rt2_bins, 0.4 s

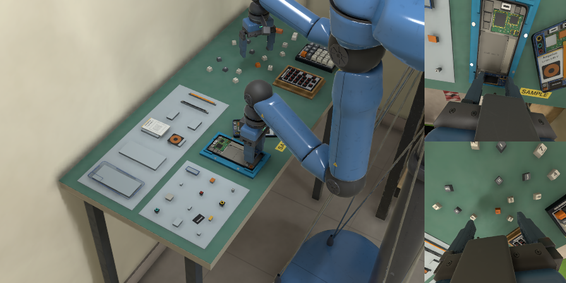R 589 -235 967, 0 0 -100, -50 -87 0, 94. L 338 154 934, 0 0 -100, 8 -100 0, 48. Base. Camera -253 1144 2128, 42 -57 -71, -80 -60 0

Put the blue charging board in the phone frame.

0 128 128 128 128 128 128 0 124 128 122 128 128 128 138 128 128 128
